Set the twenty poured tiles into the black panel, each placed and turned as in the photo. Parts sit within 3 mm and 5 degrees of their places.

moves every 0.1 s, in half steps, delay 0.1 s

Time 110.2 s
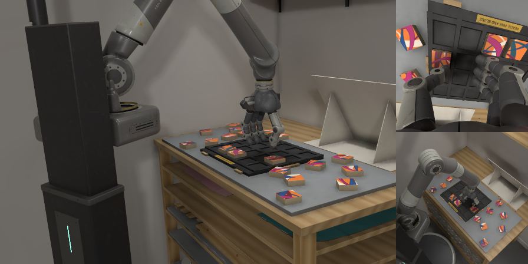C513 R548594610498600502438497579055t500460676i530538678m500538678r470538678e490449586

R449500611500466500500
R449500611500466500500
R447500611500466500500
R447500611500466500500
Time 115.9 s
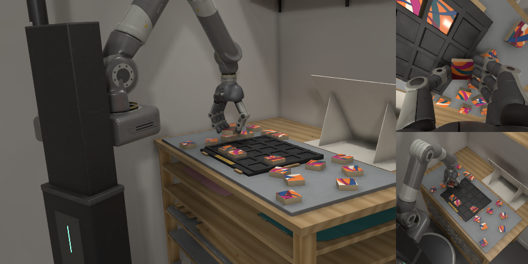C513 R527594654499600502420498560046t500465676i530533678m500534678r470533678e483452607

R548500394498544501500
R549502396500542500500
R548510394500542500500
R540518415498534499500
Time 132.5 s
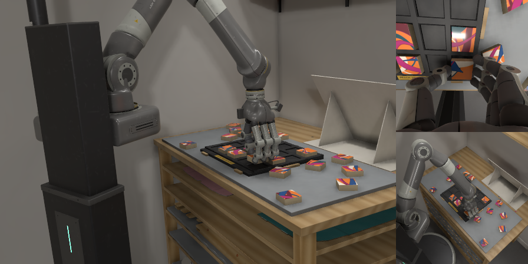C513 R542600583500600496543497410046t500465676i530532678m500534678r470533678e484457615

R500512500
R502508499
R500504500
R500502500
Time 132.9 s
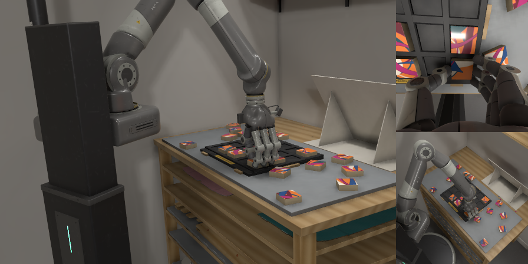C513 R542604583501600496543496410046t500465676i530532678m500534678r470533678e486458615

R500500500
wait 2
Rt500503500i500498500m500498500
Rt500501500i500499500m500500501r500499500
Rt500498500i500502500m500502500r500502500
Rt500497500i500503500m500503500r500503500
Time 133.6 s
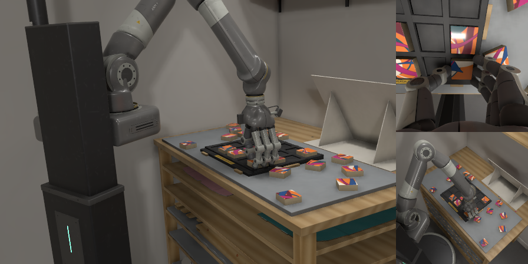C513 R542604583501600496543496410047t500464676i530533679m500534679r470533678e486458615

Rr500503500
hold
Ri500502500r500502500
Rr500501500
R500494500
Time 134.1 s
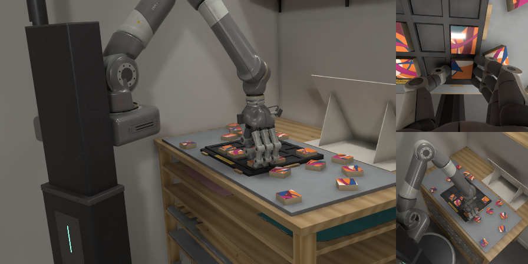C513 R542604583501600496543496410052t500461676i530536679m500537679r470536678e486458615

R500484500
R500472494500496500500t500498500i500502500m500502500r500502500
R502464485500490500500
R508464459500474500500
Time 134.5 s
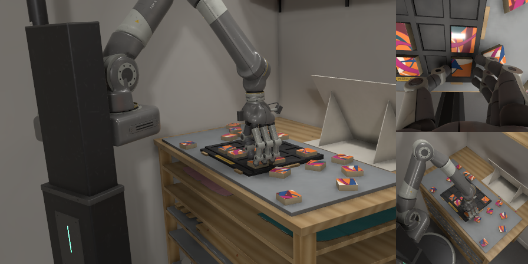C513 R543599582501600496545496411054t500461676i530537679m500538679r470537678e483455613

R513474424500452500500
R518486398501436502500
R521496391501432502500
R521500393500432500500
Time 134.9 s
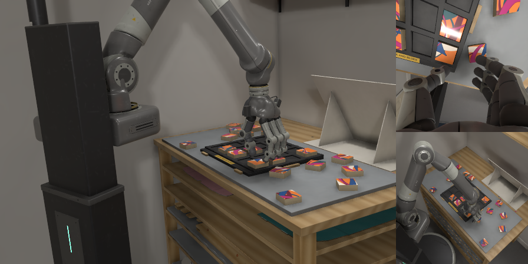C513 R546594564502600497576497435056t500460676i530538679m500539679r470538678e489451596

R519498393500432500500
R519498393500434500500
R519500393500434500500
R519502393500432500500
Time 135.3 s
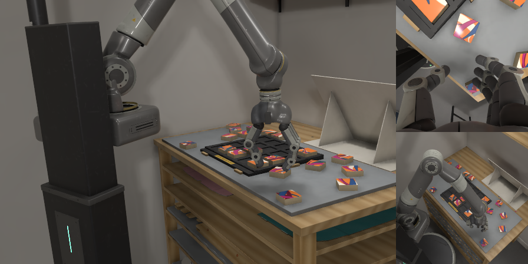C513 R550594541502600499598497482056t500460676i530538679m500539679r470538678e496451576

R517504394500432500500
R514512413500446500500
R509520448500468500500
R505520478499484498500
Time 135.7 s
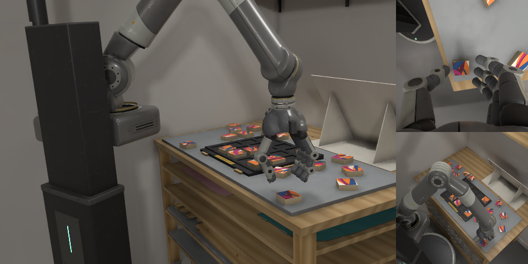C513 R554596520502600501596498527056t500460676i530538679m500539679r470538678e500456561

R500512494
R500506500
hold
R501500502500500500500
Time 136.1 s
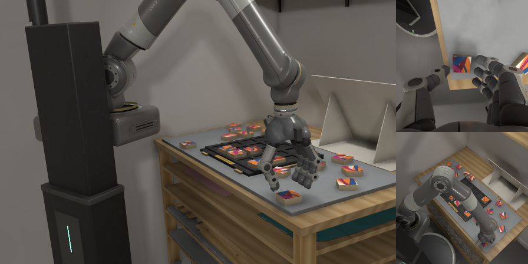C513 R554599518503600501595497531056t500460676i530538679m500539679r470538678e501456560

hold
hold
R500516500
R500530500
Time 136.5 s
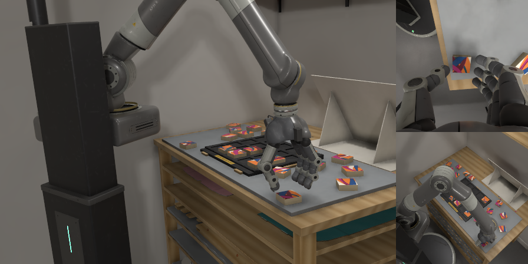C513 R554599518503600501595497531056t500460676i530538679m500539679r470538678e501456560

R500532500
R499526498
R498518501
R500510500
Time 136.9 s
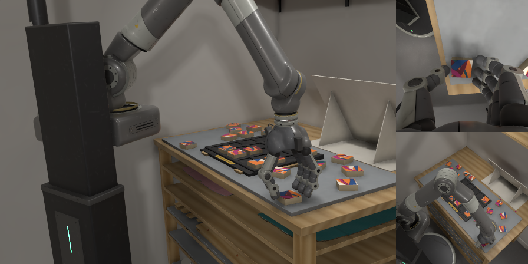C513 R554606518502600501595498531056t500460676i530538679m500539679r470538678e505460558

hold
hold
R498500501t500505500i500495500m500495500r500495500
Ri500494500m500494500
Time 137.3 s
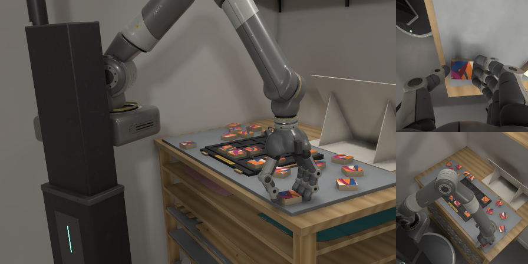C513 R554607518503600501595497531056t500460676i530538679m500539679r470538678e505461558

Rt500506500r500495500
Rt500503499i500498499m500498499r500499499
Rt500505499i500498499m500497499r500498499
Rt500506498i500497499m500496499r500498499
hold
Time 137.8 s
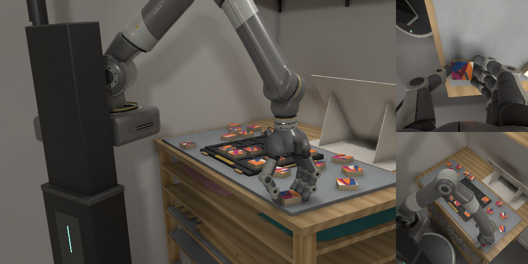C513 R554607518503600501595497531047t500464676i530533678m500534678r470533678e505461558

Rt500506499r500497500
hold
Rm500495499
hold
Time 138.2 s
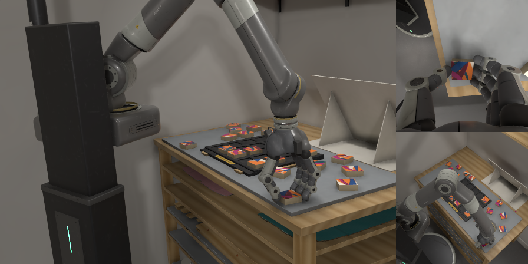C513 R554607518503600501595497531046t500465676i530533678m500534678r470533678e505461558

R500498500
R500488500
R501478502
R501468512
R504460530500498500500
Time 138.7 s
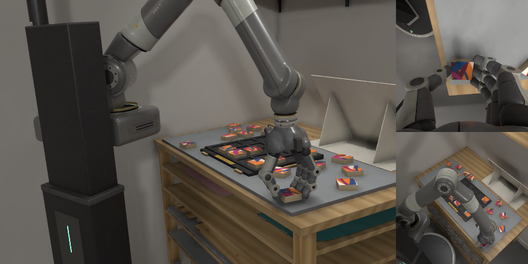C513 R554605518503600501595497531046t500465676i530533678m500534678r470533678e504459558

R510462570
R518466605500496500500e479478570
R520476623e483484575
R519486625501496502500
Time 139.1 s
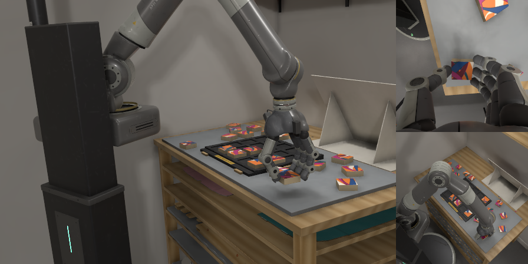C513 R557596536503600501594496534046t500465676i530533678m500534678r470533678e498453572

R518494623500496500500
R520498623500496500500
R518500623500496500500
R518500623500496500500
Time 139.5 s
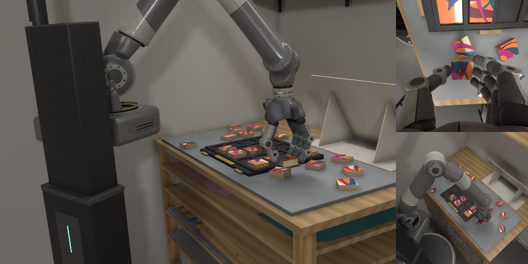C513 R561594561503600501593497536046t500465676i530533678m500534678r470533678e496452583

R518500623502496499500
R520500623502494499500
R520500621
R520500621500496500500
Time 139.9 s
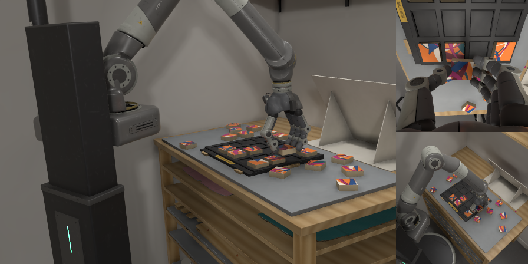C513 R565594588503600501592497539046t500465676i530533678m500534678r470533678e494454596

R518498623499496498500
R518500623501496498500
R520506621502496499500
R518514613500496500500
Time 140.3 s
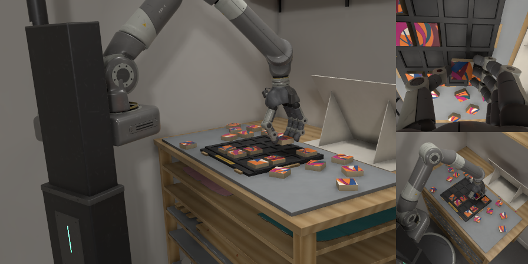C513 R569594616504600501591497541046t500465676i530533678m500534678r470533678e493460608

R511522582
R505526542501498498500
R503526512
R502522501
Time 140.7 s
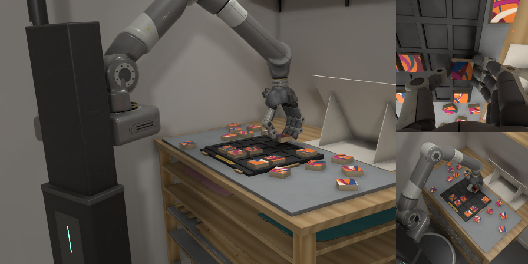C513 R572599634503600500590497543046t500465676i530533678m500534678r470533678e495467617

R500518500
R500512500
R499508498
R499506498
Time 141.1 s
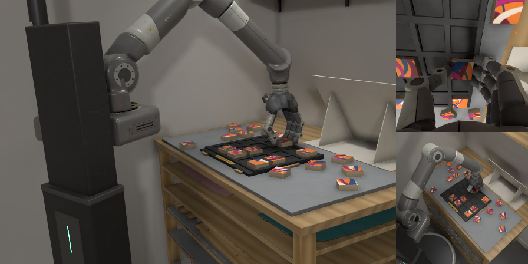C513 R572603635504600501590496544046t500465676i530533678m500534678r470533678e497469618

hold
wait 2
Rt500503500i500499500m500498500r500498500
Rt500499500i500499500m500499500r500499500
Rt500498500i500502500m500502500r500502500
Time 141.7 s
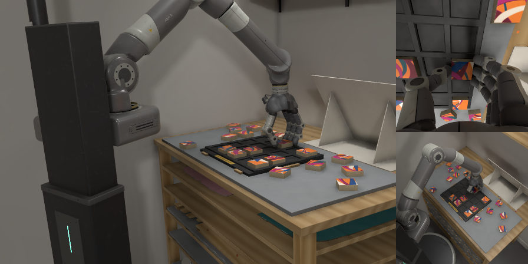C513 R572604635504600501590496544046t500465676i530533678m500534678r470533678e497469618

Rt500497500i500503500m500503500r500503500
hold
Ri500502500m500501500r500502500
R500494500
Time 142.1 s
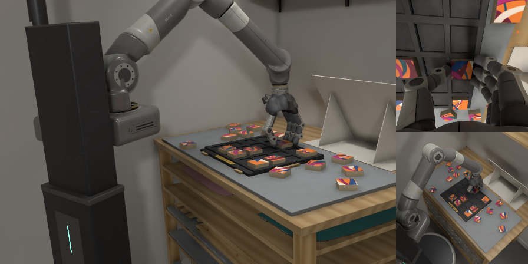C513 R572604635504600501590496544052t500462676i530535678m500537678r470535678e497469618

R500484500i500501500
R499472504t500498500i500503500m500502500r500503500e487490506
R498462515
R497464542
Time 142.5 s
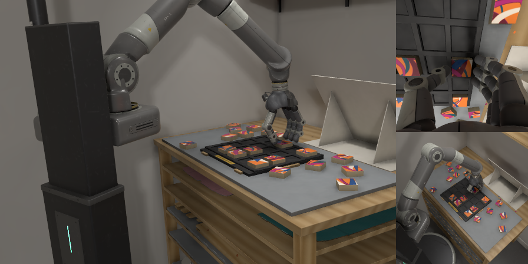C513 R572599635504600501590496543053t500461676i530537678m500537678r470537678e494467619

R494474578499502502500
R494486601
R491496608500502500500
R491500608500502500500
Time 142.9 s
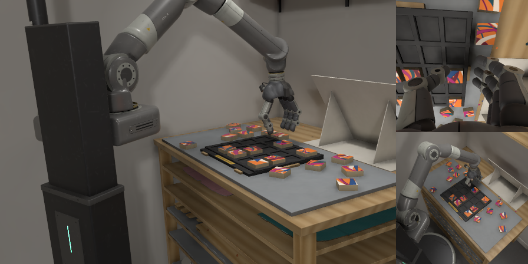C513 R571594654503600500590497543055t500460676i530538678m500539678r470538678e491471627

R491500608
R493504605502502501500
R493506605
R494512586
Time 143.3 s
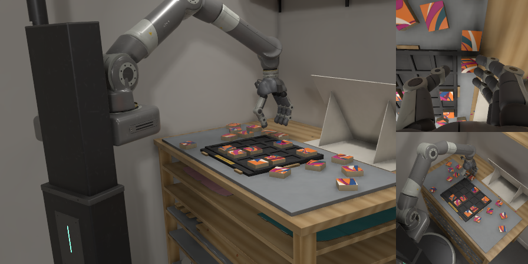C513 R569595675502600501591498541055t500460676i530538678m500539678r470539678e490479634

R495520553
R499520521
R502512506
R500506500
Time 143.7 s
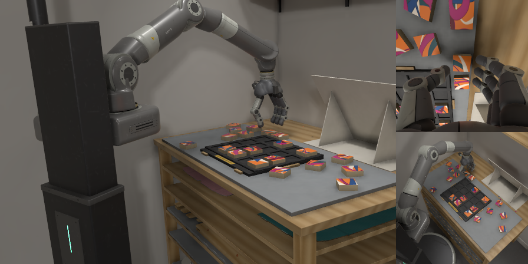C513 R568598688502600501591498541055t500460676i530539678m500539678r470539678e491488639

hold
R499500498500502500500
hold
R500500500
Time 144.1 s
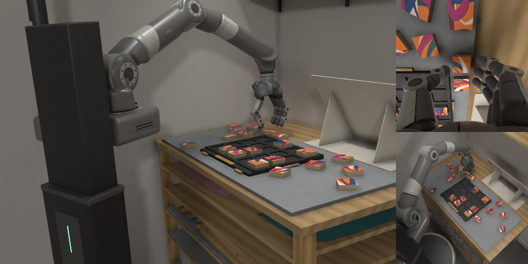C513 R568599688502600501591497540055t500460676i530539678m500539678r470539678e491488639

R500508500
R500524500
R500532500
R500530500
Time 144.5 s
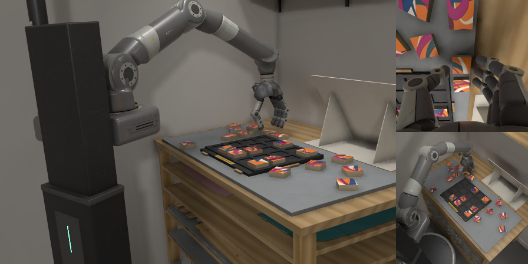C513 R568603688502600501592498540055t500460676i530539678m500539678r470539678e492490640

R500520500
R500514500
R500508500
hold
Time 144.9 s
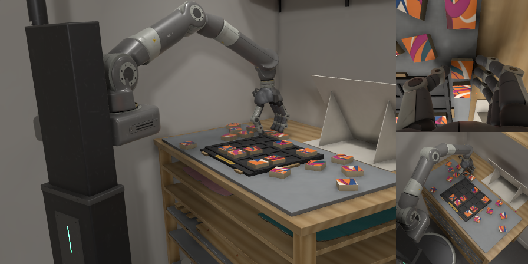C513 R568607688502600501592498540055t500460676i530539678m500539678r470539678e493492641

hold
Rt500505500i500496500m500495500r500496500
Ri500495500m500494500r500495500
Rt500505500i500495500r500495500
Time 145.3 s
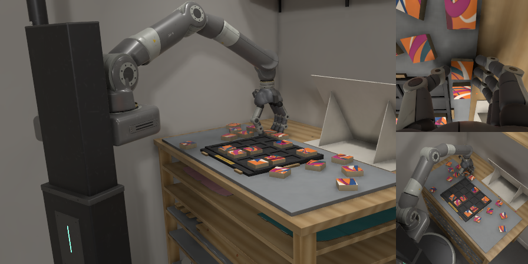C513 R568607688502600501592497540052t500461676i530537678m500537678r470537678e493492641

Rt500501500i500499500m500499500r500499500
Rt500503499i500499500m500498499r500499500
Rt500506499i500499500m500497499r500499500
hold
Rt500506498i500497499m500495499r500497499
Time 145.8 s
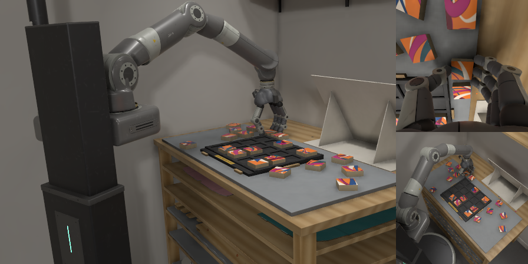C513 R568607688502600501592497540046t500465676i530534678m500535678r470534678e493492641

Rt500506499m500494499
hold
hold
R500490500r500498500
R499478498
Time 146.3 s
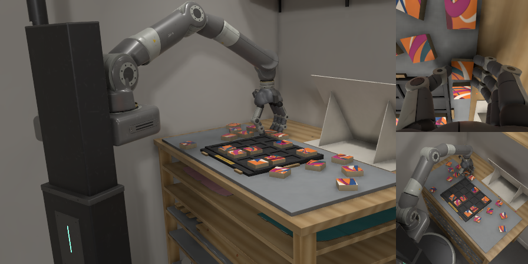C513 R568606688502600501592497540046t500465676i530533678m500534678r470533678e493491640

R494466485
R485462467500498500500
R472464435
R458472406500496500500
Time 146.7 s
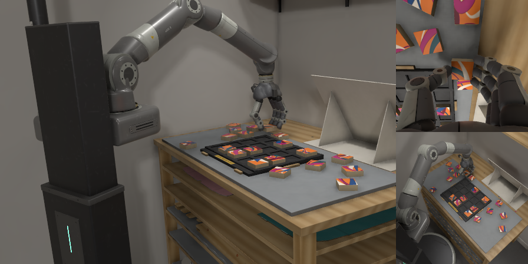C513 R565599680503600502591497541046t500465676i530533678m500534678r470533678e489480636

R458484406
R470506433500498500500e482464480
R484524465498498501500e495494497
R493528487
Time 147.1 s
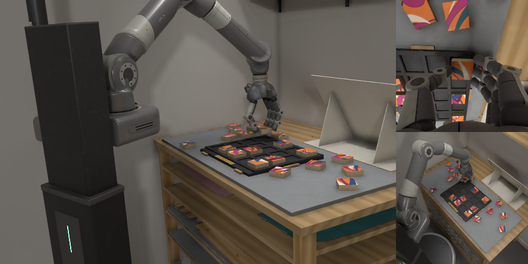C513 R558598665504600503590496543046t500465676i530533678m500534678r470533678e485470630

R499522496
R499518498
R501512502
R501506502
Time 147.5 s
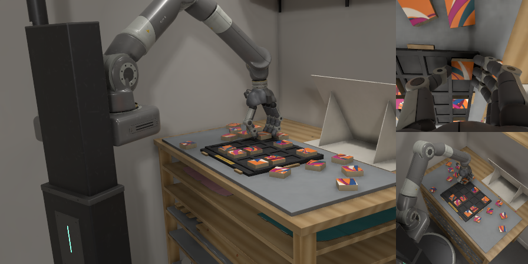C513 R558603664503600501590497543046t500465676i530533678m500534678r470533678e486472632

R500504500
hold
hold
hold
R501500498
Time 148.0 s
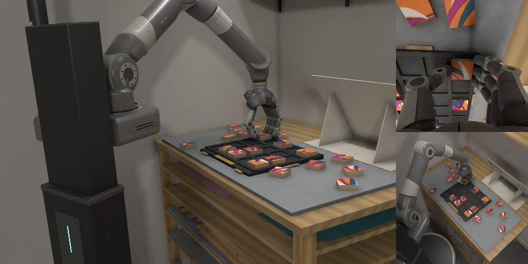C513 R558604664503600501590497543046t500465676i530533678m500534678r470533678e486472632

R503500495t500505499m500496499
Rt500502500i500499500m500499500r500499500
Rt500499500i500501500m500501500r500501500
Rt500498500i500502500m500502500r500503500
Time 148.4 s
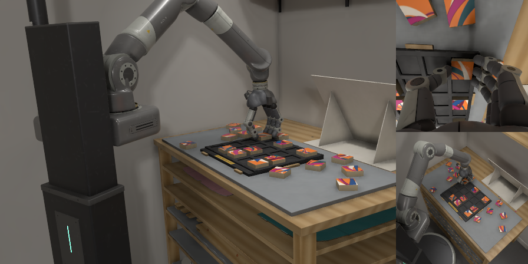C513 R558604664503600502590497543047t500465676i530533678m500535678r470533678e487472631

Rt500497500i500503500m500503500r500503500
Rm500502500
Rm500501500
hold
R500498500
R500488500
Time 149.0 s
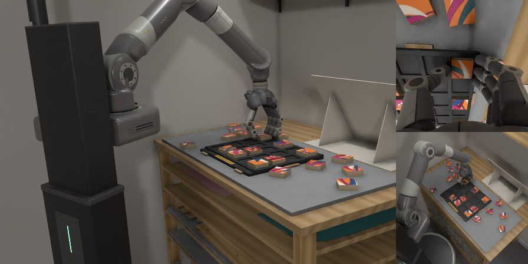C513 R558604664503600501590497543052t500462676i530536678m500537678r470536678e487472631

R499478502t500497500i500502500m500501500r500502500
R498466509
R500460523t500498500r500502500
R498468554
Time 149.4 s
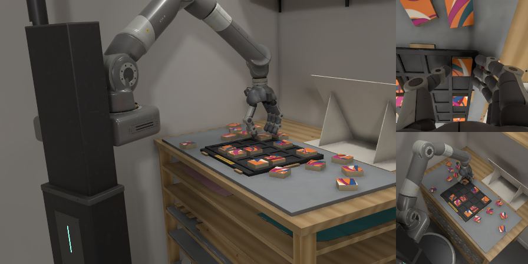C513 R558599665503600502590496543054t500460676i530537678m500538678r470537678e485470631

R496482586500498500500
R493494599
R493498599498498501500
R495498597
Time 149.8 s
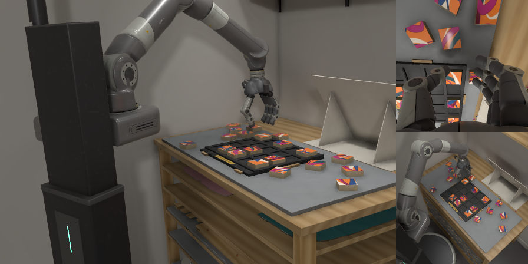C513 R557594684503600501590497544055t500460676i530538678m500538678r470538678e483477639

R495500599502498501500
R495506599502496501500
R495510590
R496516563
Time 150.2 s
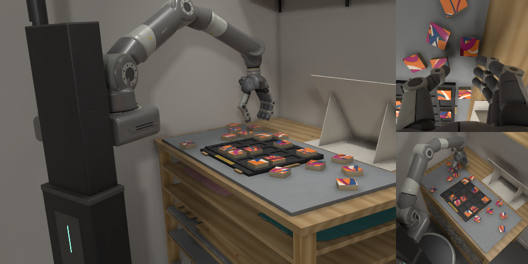C513 R556595706502600501589498546055t500460676i530538678m500538678r470538678e485492646

R499520533
R501516512
R501510504
R500506500
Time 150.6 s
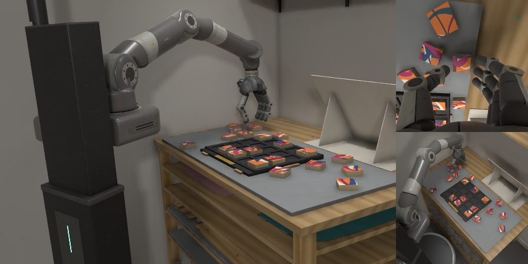C513 R556598713502600501589498546055t500460676i530538678m500538678r470538678e486498648

hold
hold
hold
R500514500
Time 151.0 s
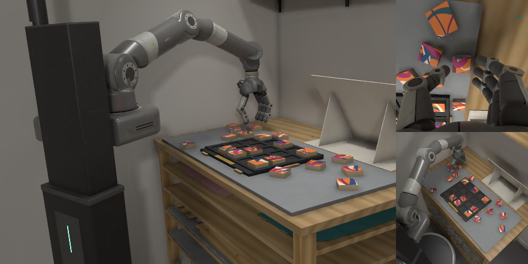C513 R556599713502600501589498546055t500460676i530538678m500538678r470538678e486498648

R500528500
R500532500500502500500
R500526500
R500518500
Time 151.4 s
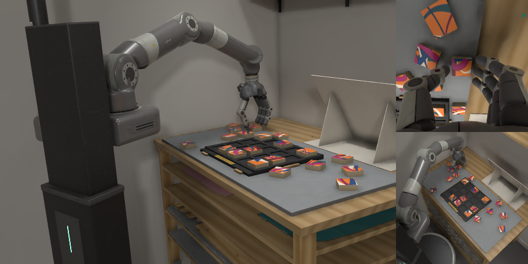C513 R556605713502600501589498546055t500460676i530538678m500538678r470538678e487501649

R500510500
R499506498
hold
hold
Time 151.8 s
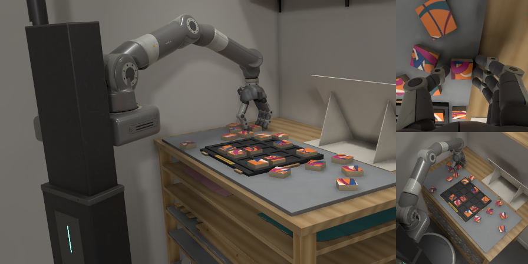C513 R556607713502600501589498546055t500460676i530538678m500538678r470538678e487502649

Rt500505500i500496500m500495500r500496500
Rr500495500
Rt500505500i500496500m500494500
Rt500501500i500500501m500499500r500499500
